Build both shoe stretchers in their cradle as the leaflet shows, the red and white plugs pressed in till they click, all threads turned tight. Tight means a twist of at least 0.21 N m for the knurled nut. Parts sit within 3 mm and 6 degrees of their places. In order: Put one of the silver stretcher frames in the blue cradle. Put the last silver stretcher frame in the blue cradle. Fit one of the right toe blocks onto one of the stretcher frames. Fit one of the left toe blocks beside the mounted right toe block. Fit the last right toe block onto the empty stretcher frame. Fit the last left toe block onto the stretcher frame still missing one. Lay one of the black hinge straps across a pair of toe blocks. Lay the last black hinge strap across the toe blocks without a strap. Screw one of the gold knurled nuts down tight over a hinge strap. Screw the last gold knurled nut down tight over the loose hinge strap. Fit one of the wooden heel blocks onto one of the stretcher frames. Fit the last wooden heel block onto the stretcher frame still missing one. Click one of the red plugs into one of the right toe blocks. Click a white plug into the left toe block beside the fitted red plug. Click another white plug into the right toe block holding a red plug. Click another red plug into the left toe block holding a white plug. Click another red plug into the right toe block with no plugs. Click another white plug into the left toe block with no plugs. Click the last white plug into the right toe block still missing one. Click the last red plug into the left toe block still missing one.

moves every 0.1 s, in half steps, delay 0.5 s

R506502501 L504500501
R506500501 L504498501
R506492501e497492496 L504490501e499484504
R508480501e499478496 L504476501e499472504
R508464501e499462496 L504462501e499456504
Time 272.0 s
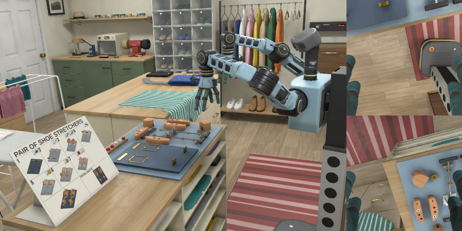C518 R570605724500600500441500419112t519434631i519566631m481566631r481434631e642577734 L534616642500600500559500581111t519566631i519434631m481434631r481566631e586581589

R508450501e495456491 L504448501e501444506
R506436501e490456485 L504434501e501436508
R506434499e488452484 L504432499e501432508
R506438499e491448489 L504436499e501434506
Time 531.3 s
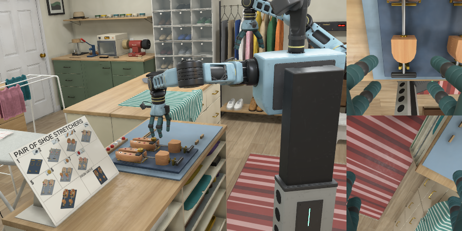C518 R595562710499600501400499491112t519434631i519566631m481566631r481434631e645537667 L479639618501600500540500592061t519539631i519461631m481462631r481538631e512562560

R494546515e525512479 L500550502e536548469
R494536515e517516478 L499542504e537548467
R494522515e515504478 Le537534467
Re517486478
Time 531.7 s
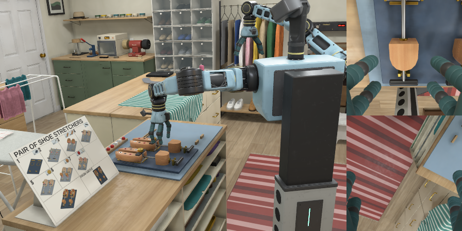C518 R595571710499600501400499491112t519434631i519566631m481566631r481434631e646544667 L479649618501600500540500592061t519539631i519461631m481462631r481538631e512571560

hold
hold
hold
hold
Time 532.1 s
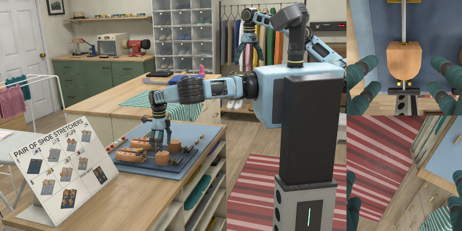C518 R595577710499600501400499491112t519434631i519566631m481566631r481434631e646552667 L479655618501600500540500592061t519539631i519461631m481462631r481538631e512578560

Re528466488
hold
Re533474498
hold
hold
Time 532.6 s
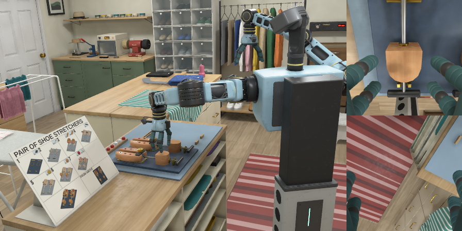C518 R595578710499600501400499491112t519434631i519566631m481566631r481434631e645553667 L479655618501600500540500592061t519539631i519461631m481462631r481538631e512579560

hold
hold
R492496515
hold
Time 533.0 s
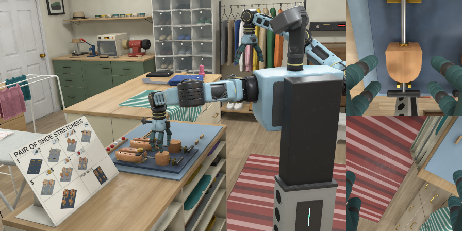C518 R595578710499600501400499491112t519434631i519566631m481566631r481434631e646555668 L479655618501600500540500592061t519539631i519461631m481462631r481538631e512579560

hold
B502502500
B508510500
B517522500
B526534499
B532541499
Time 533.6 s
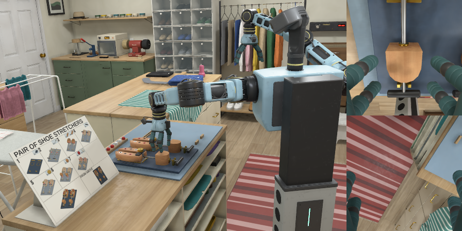C518 R595578710499600501400499491112t519434631i519566631m481566631r481434631e646555668 L479655618501600500540500592061t519539631i519461631m481462631r481538631e512579560

R476498527 B534543500
B531539500
R498488514 L506498497 B524530500
B514518499
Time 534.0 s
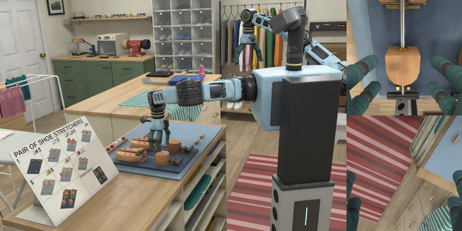C518 R588577714499600501400499491112t519434631i519566631m481566631r481434631e637555674 L471654623500600500540500592061t519539631i519461631m481462631r481538631e503579566

R509490505
R505494505
R499498506
hold
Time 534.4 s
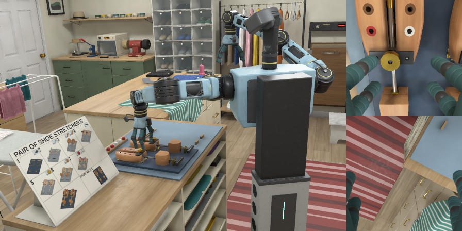C518 R569578727500600500400500491112t519434631i519566631m481566631r481434631e620555685 L453656635501600500540500592061t519539631i519461631m481462631r481538631e487579576

hold
hold
hold
R498492516
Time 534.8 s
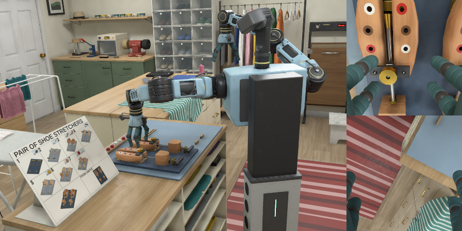C518 R569577727499600501400499491112t519434631i519566631m481566631r481434631e620554686 L452654635500600500540500592061t519539631i519461631m481462631r481538631e485579577

hold
hold
hold
hold
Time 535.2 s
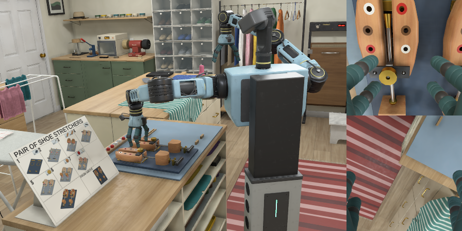C518 R567578728499600501400499491112t519434631i519566631m481566631r481434631e619554686 L451655636501600500540500592061t519539631i519461631m481462631r481538631e485579578

hold
hold
R494496513 L490502503498510500500t500489500i500511500m500511500r500489500
L467504502498526502500t500488500i500512500m500512500r500488500
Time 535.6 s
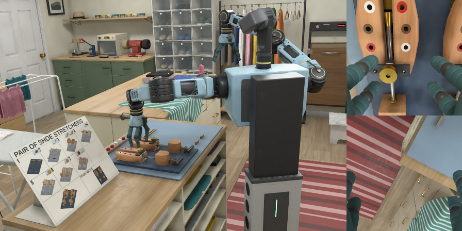C518 R568578728499600501400499491112t519434631i519566631m481566631r481434631e619555686 L452655636500600500540500592061t519539631i519461631m481462631r481538631e485579578

L427506500494552501500t500488500i500512500m500512500r500488500
L389504497492578501500t500498500i500502500m500502500r500498500e486510512
L363502496490596499500t500496500i500507499m500507499r500493499e474514527
L351502494490606499500t500496500i500505500m500504500r500495500e467520538
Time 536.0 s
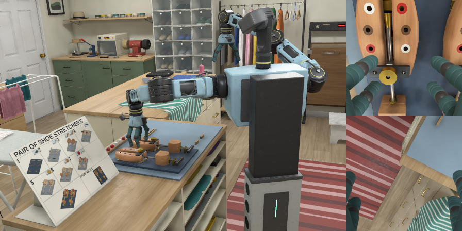C518 R568578728499600501400499491112t519434631i519566631m481566631r481434631e619555686 L451655636501600500541500591056t519536631i519463631m481464631r481536631e485579578

L347500494488610498500i500505500m500504500e466520546
L348502492488610498500i500503500m500503500r500497500e462524556
L346506492488610496500t500493498i500511497m500511497r500490497
L352514492489606494500t500498499i500504499m500503499r500497499
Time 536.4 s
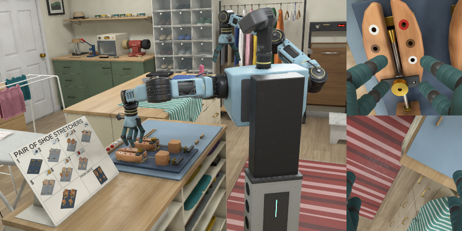C518 R568578728499600501400499491112t519434631i519566631m481566631r481434631e619554686 L437656635500600496569502572037t519526631i519473631m481474631r481526631e479581583

R494496515 L378530494488588496500t500494499i500510498m500509498r500491498
L409540498490566499500t500503502i500496502m500496502r500504502
L446542499494540501500
L472536500
